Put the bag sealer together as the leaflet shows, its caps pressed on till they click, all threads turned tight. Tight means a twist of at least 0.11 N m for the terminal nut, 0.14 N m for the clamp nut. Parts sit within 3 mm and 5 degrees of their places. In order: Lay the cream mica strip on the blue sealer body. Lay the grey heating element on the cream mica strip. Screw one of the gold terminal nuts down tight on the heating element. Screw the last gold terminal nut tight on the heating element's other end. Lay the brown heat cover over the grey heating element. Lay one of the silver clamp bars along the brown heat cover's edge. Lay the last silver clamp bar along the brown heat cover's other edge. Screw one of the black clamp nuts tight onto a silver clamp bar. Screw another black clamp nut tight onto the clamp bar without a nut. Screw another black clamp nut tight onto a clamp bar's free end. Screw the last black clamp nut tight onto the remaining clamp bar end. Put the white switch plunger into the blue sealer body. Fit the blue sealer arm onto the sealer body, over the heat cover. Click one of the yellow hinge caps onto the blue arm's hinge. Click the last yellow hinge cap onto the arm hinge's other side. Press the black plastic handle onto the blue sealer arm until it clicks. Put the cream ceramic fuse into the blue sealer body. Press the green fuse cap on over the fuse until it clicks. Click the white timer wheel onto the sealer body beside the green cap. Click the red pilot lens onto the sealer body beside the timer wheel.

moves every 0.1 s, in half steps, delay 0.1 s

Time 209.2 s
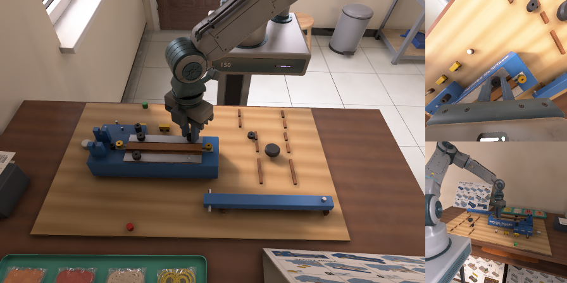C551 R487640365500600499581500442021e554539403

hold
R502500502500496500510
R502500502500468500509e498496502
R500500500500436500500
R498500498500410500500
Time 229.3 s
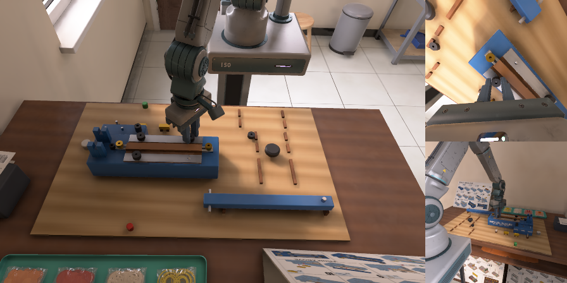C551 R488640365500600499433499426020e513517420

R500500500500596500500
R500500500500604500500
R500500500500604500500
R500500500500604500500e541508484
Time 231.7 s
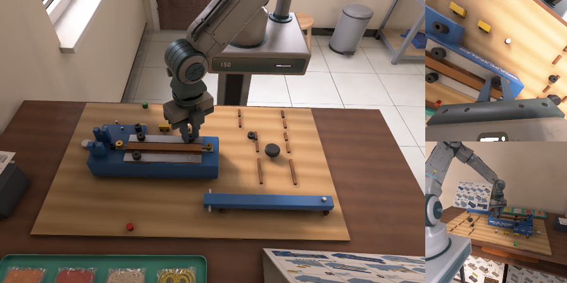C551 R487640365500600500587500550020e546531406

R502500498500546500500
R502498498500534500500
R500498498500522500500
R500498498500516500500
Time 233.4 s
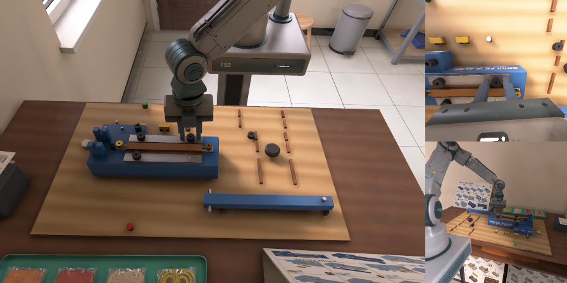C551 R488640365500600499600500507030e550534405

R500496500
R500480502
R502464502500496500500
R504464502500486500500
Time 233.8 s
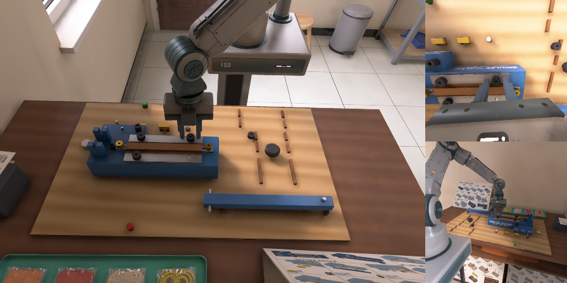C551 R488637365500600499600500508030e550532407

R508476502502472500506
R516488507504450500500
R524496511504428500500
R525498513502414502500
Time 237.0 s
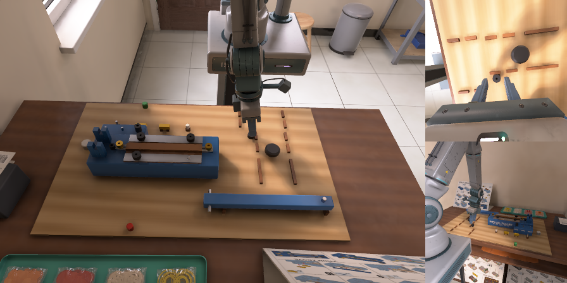C551 R531652383519598499498499400036e509516423

hold
R500500500
hold
hold
R500502498
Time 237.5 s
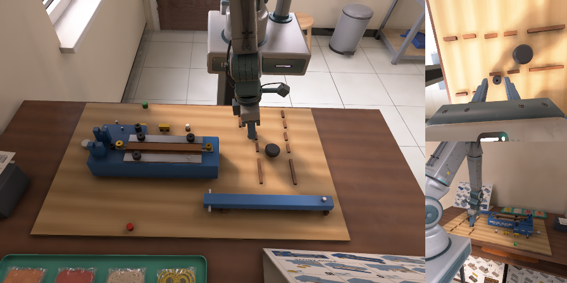C551 R531654383519598499498499400036e508517422

R500506496
R500512496
R500516500
R500514500
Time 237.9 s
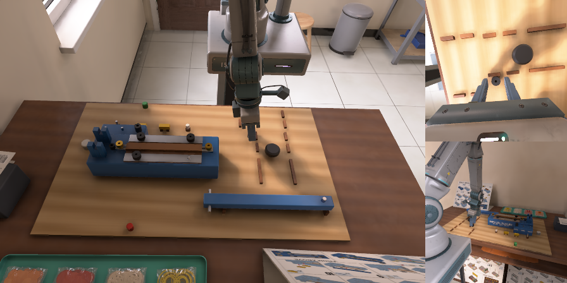C551 R531656383519598499498499400036e508519420

R500510500
R500504500
hold
hold
hold
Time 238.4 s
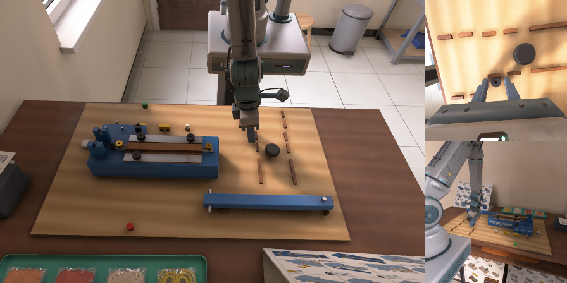C551 R531657383519598499498499400036e508520419

R500500500500500500474
hold
hold
hold
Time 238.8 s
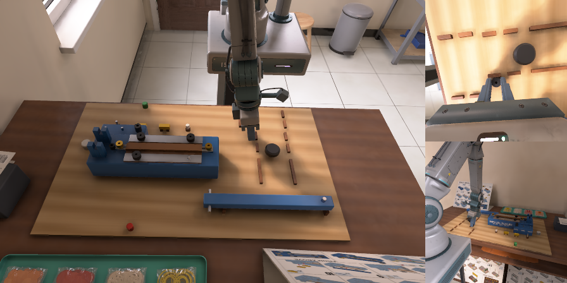C551 R531657383519598499498499400020e508520419

R500490500
R500472500
R490456494500494500500
R473452481500484500500
R452452464500470498500
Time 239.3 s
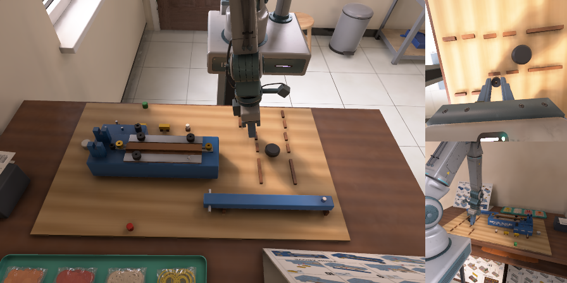C551 R530651382519598499501499400020e507516424

R430448447500456500500
R417442438500446500500
R411440434502444500500
R411450434500444500500e464522490
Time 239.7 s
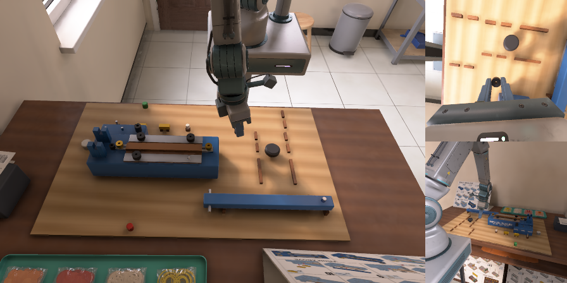C551 R515639370518598505533499406020e498517427

R417466438500446500500e467530480
R419484438500448500500
R415500436500448502500
R425514444500454500500
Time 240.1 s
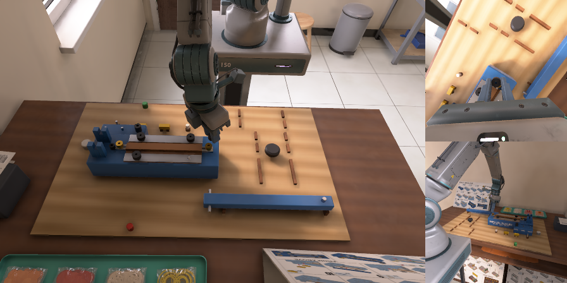C551 R497633357514598512567500426020e490526420

R450524462500466500500
R473522481498482502500
R490512492498494502500
hold
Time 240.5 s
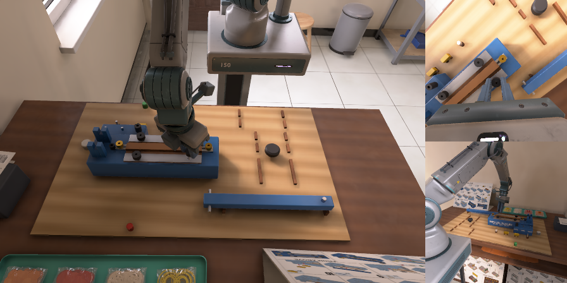C551 R488637350511598515581500441020e486533416

hold
hold
R500502502
R500504502
R500508502
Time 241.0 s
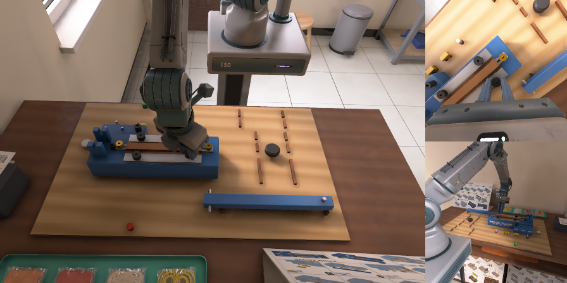C551 R488637350511598515581500441020e486533416

R500508500
R500508500
R500508500
R502506500
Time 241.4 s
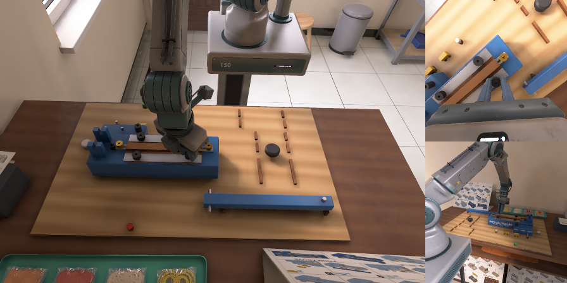C551 R488639350511598515581500441020e486534415

R502504500
hold
R500502500
hold
hold
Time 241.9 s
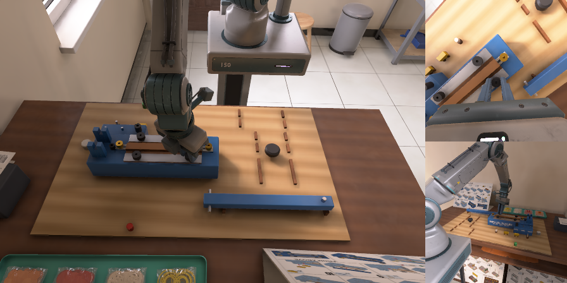C551 R488640350511598515581500441020e486534415

R500502500500500500510
hold
hold
hold
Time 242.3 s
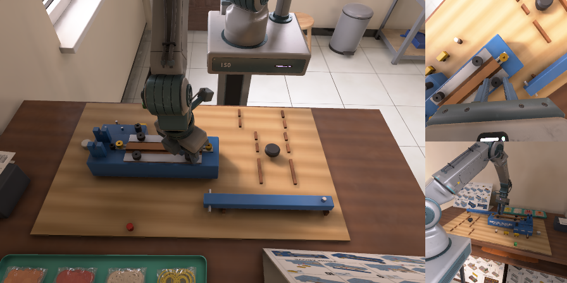C551 R488640350511598515581500441030e486534415

R500498500494500504500
R500498500485500511500
R500496500479500515500
R502496498479500515500
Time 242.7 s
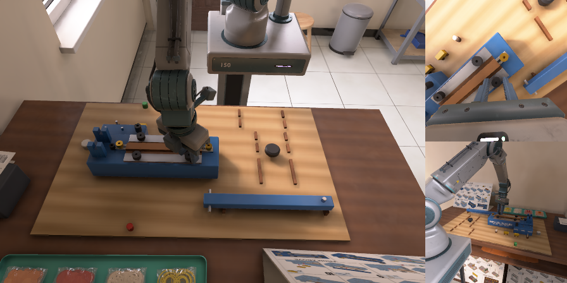C551 R488640350505600506581500441030e488530418

R500500500485514511481
R498500500494540506500
R500500500498570500500
R500500498500596500500
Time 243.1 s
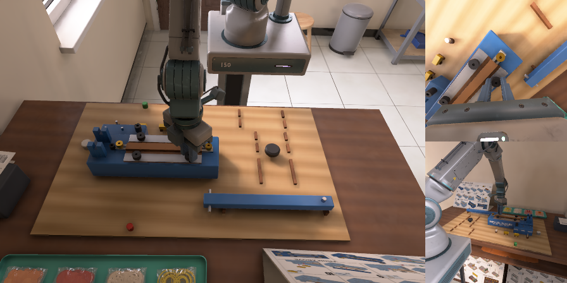C551 R488640350500600499562499422020e493526419

R500500500500610500500
R500500500500616500500
R500500500500618500500
R500500500502616500500
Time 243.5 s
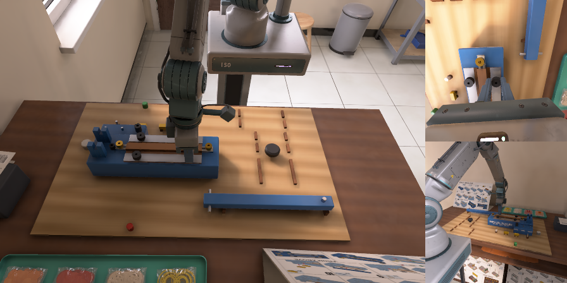C551 R488640349500600499484499401020e501524416

R500500500502616500500
R500500500500618500500
R500500502500618500500
R500500502500616500500
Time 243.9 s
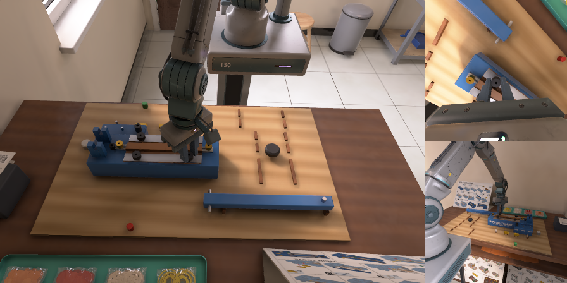C551 R488640349500600499415499447020e508524414

R500500502500616500500
R500500502500616500500
R502500502502618500500
R502500502502618498500
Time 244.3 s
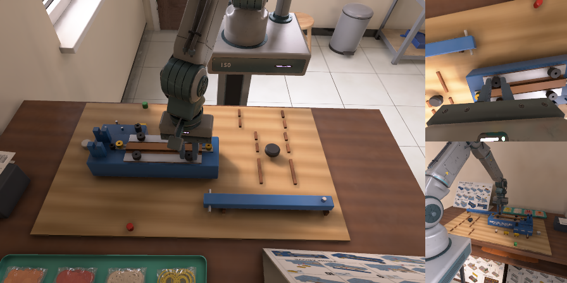C551 R487640349499600499404500528020e516525411

R502500502500616500500
R502500502500616500500e545510484
R502500502500616500500
R502500502500618500500
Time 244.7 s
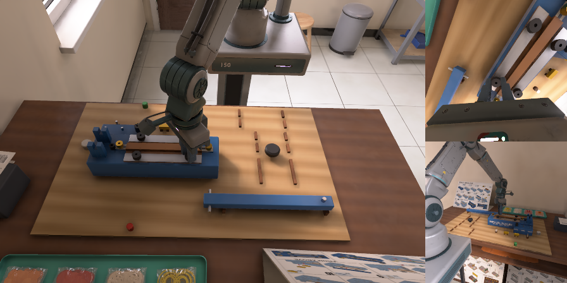C551 R487640349499600499458500591020e525527408

R502500500500618500500
R502500500500616500500
R502500500500616500500
R502500500500616500500
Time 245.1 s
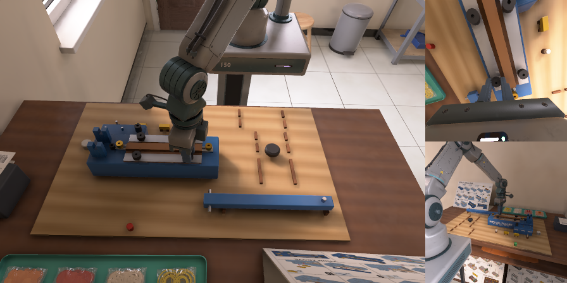C551 R487640350500600500541500591020e533530405

R502500500500616500500
R502500500500618500500
R502500500500618500500
R502500498500616500500
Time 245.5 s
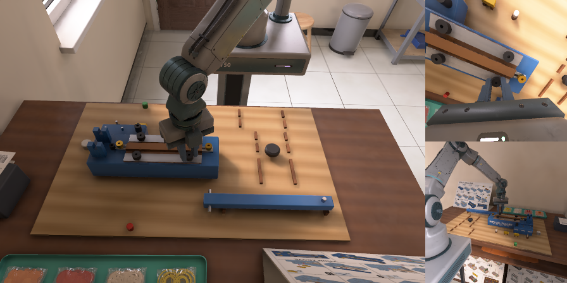C551 R488640350500600500596500529020e540535403

R502500498500608500500
R502500498500596500500
R500500498500568500500e524520491
R500500498500532500500
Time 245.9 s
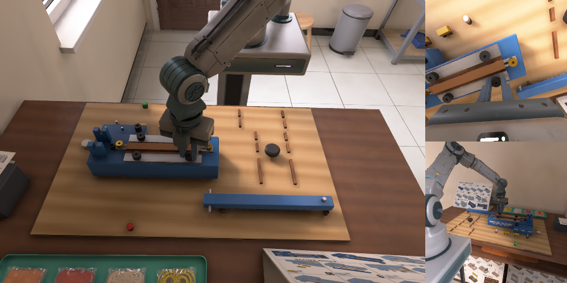C551 R488640350500600500593500463020e546539400

hold
hold
R500500498500468502510
R500500498500432500500
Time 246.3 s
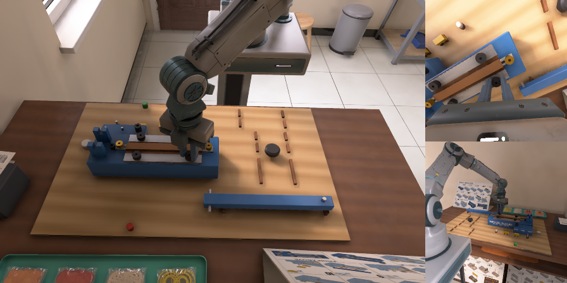C551 R488640350500600500594500466024e546539400

R500500500500406500500
R498500502500392500500
R500498502500386500500
R500500500500386500500
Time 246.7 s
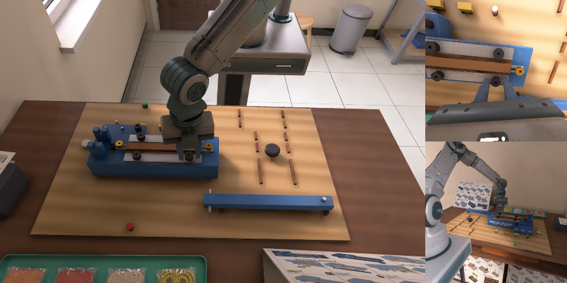C551 R488640349500600500592501539030e540534403

R500500500500386500500
R500500500500386500500
R500500500500386500500
R500500502500386498500e467486512
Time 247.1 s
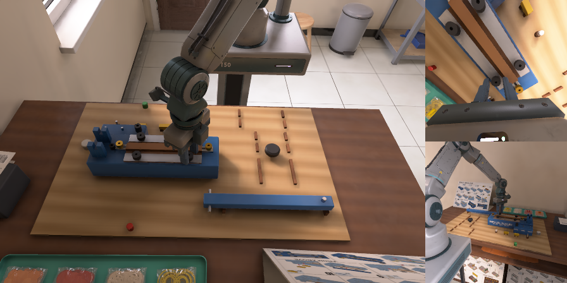C551 R488640349499600499533501594030e532529406

R500498500500388498500
R500500500500388500500
R500500500500386500500
R500500502500386500500
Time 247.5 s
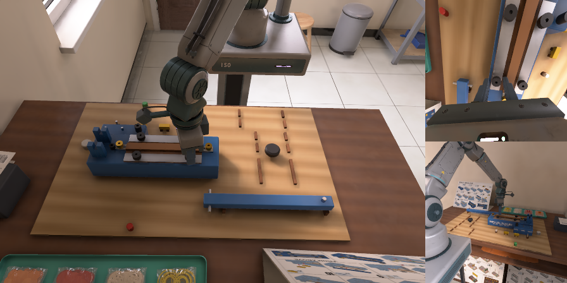C551 R488640349500600499453500588030e525527408

R500500500500386500500
R500498500500386500500
R500498500500386500500
R498500500500386500500
